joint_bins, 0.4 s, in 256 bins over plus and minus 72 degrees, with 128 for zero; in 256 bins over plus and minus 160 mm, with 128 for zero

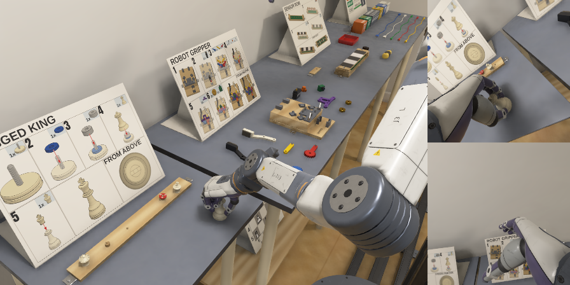R joints 86 44 -78 124 -145 69 -56, 573 -48 493, 39 65 -66, 91 -39 15, 96, tips 15 -12 123, 21 106 124, 4 106 125, -13 107 122, -28 104 102. L joints 4 57 -46 103 7 -42 64, 436 325 26, 2 0 -100, -100 -4 -2, 22, tips 17 -28 124, 24 -65 125, 5 -66 124, -9 -40 59, -21 -40 54. Torso joints 905. Camera 81 928 719, 44 -70 -57, -83 -56 3

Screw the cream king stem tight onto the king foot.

128 127 128 127 128 128 128 255 128 128 128 128 128 128 128 128 128 128 128 128 128 128 128 136 132 117 120 139 147 109 18 128 127 128 128 128 128 128 127 129 128 128 127 128 128 127 127
